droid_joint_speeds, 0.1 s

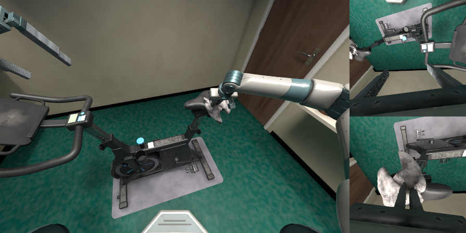R joints 86 44 -95 105 60 -71 66, 708 -240 995, 45 -1 -89, -1 100 -1, 10. L joints 100 71 -54 119 -80 105 -116, 508 396 1326, 45 -12 -88, -18 96 -22, 128. Torso joints 782. Base. Head 0 47. Camera 134 0 1507, 68 0 -73, 0 -100 0

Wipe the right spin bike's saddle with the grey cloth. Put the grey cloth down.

[0.01, -0.17, -0.01, -0.17, 0.02, 0.07, -0.09, 0.96, -0.02, 0.01, 0.00, 0.03, -0.01, -0.02, 0.01, 0.00, 0.011, 0.000, 0.000, 0.00, 0.00, 0.00]
